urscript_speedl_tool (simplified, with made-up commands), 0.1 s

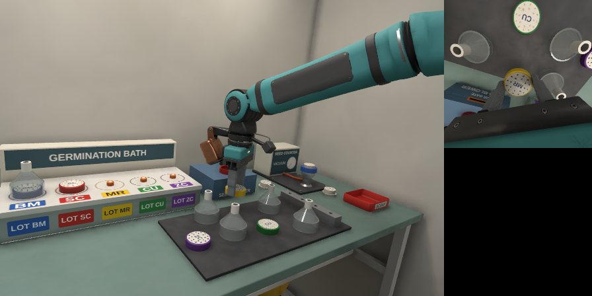R 63 274 729, 0 100 0, -40 0 -92, 55. Base. Camera 354, 2 22 97, 100 -9 0

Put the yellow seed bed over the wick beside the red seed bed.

speedl(in_tool([-0.198, 0.107, -0.041, 0.01, -0.01, -0.10]), a=5)
rq_move(142)
set_base([0.000, 0.000, 0.00])
